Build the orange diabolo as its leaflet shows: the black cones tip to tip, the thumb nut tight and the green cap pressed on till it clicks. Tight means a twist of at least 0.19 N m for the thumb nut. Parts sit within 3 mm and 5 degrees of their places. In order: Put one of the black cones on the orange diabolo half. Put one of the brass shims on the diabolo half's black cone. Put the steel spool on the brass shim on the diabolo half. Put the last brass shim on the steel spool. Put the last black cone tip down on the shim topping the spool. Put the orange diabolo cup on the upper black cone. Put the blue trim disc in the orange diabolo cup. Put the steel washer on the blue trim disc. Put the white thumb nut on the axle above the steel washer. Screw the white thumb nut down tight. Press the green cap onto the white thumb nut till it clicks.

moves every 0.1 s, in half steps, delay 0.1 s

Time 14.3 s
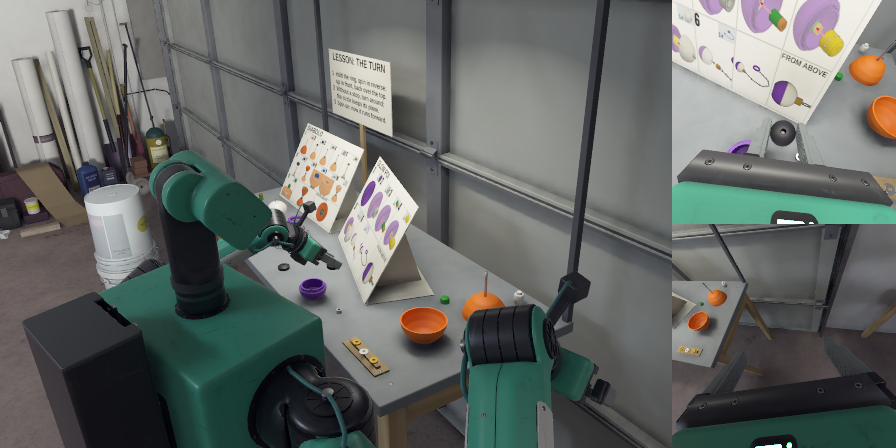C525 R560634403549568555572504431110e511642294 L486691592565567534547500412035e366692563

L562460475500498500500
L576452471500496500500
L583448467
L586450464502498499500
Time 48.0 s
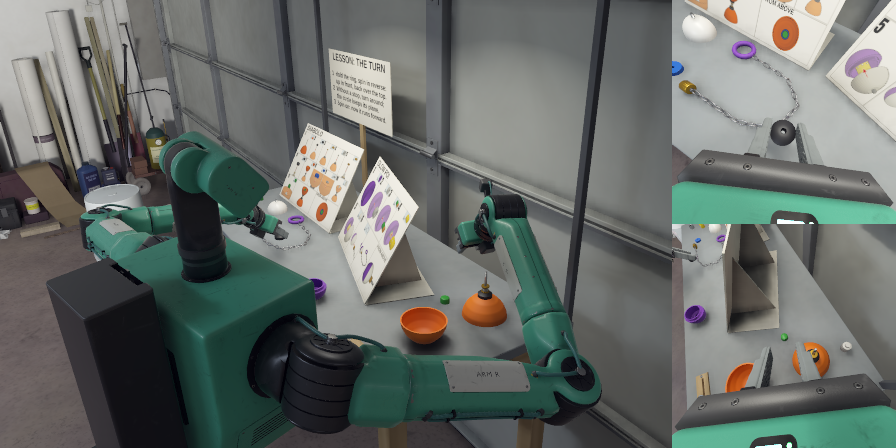C525 R562667563483571569597500524034e575670442 L442705673544568558580500439034e338655592

B532547500
B528541499
B523533499
B516523500
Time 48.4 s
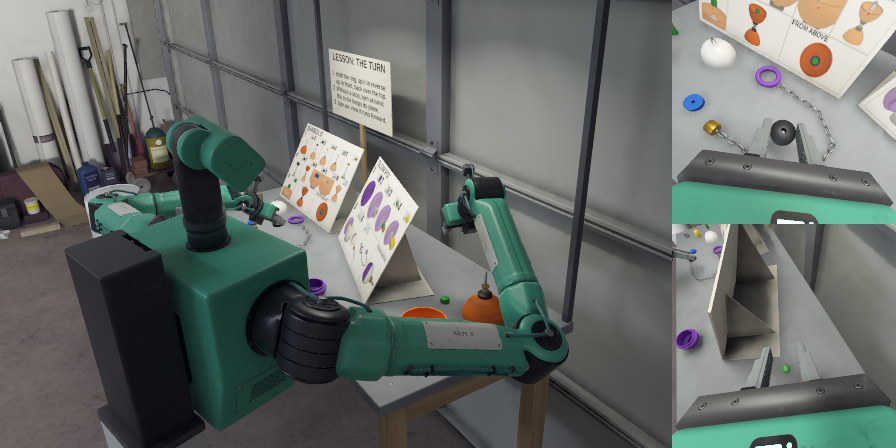C525 R558667587483571569597500524034e572670465 L438705697544568558579500439034e335655616

B508512501
hold
hold
hold
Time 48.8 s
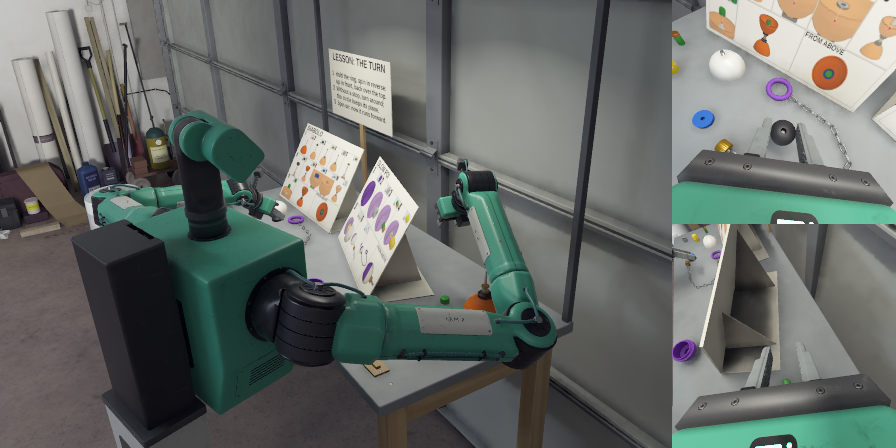C525 R557667595483571569597500524034e571670473 L437705705544568558579500439034e333654623

hold
hold
hold
hold
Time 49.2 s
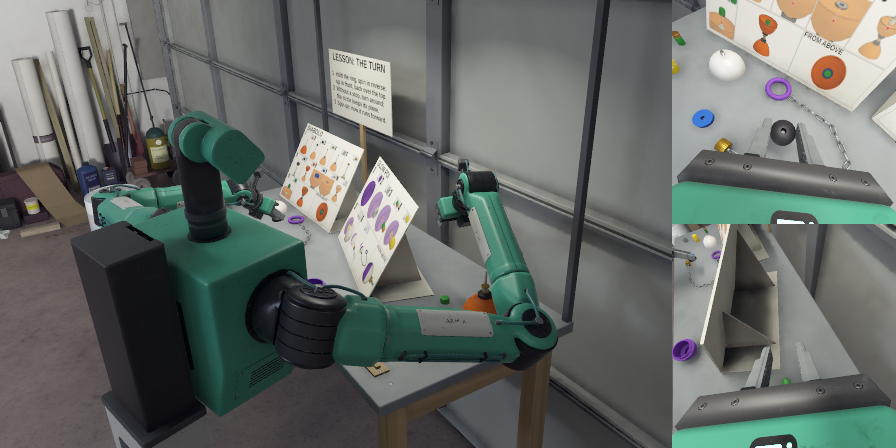C525 R557667594483571569597500524034e571670473 L437705704544568558580500439034e334655623

hold
hold
hold
R492492491507496500522 L513488475496504493500
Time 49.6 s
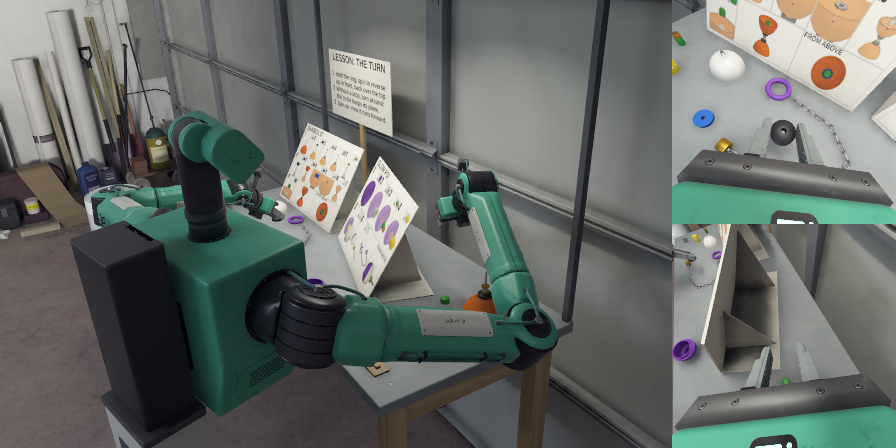C525 R557667594483571569597500524034e571670473 L437704704544568558579500439034e334655623

R485484484517494501500 L528476451490508488500
R478474473527490502500 L544464427485510481500
R474470469533488500500 L553458412481514477500
R471468469536486501500 L560454403478516473500
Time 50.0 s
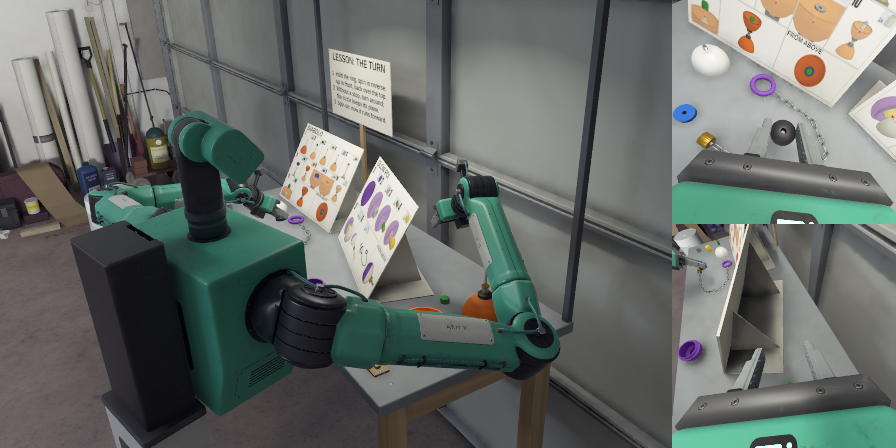C525 R555664592480563575596497528056e571673468 L443701696552568552576490436034e332652623

R468466468536486501500 L560452400477516472500
R468466468536486501500 L560452400477516472500
R467466466536486501500 L558450402477516472500
R467466466536484501500 L560450400479516471500
